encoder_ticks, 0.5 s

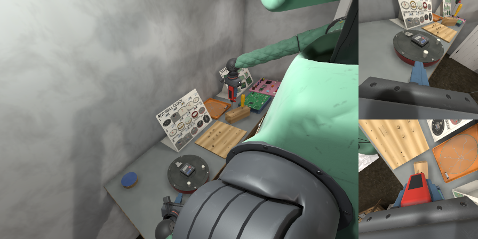R joints 49 89 -69 109 83 -71 -54, 578 -648 256, 0 0 -100, 96 -26 0, 42. L joints -22 33 -23 126 58 -35 135, 450 85 88, 46 -78 -43, -86 -51 0, 0. Torso joints 895. Base. Camera 68 314 888, 61 -52 -60, -72 -67 -16
2610,3063,1264,3285,2991,1235,1432,42,1799,2423,1791,3483,2706,1652,3587,0,895,0,0,2048

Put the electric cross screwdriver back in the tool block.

2591,3062,1258,3243,2992,1265,1465,32,1798,2423,1791,3483,2708,1653,3586,0,895,0,0,2048
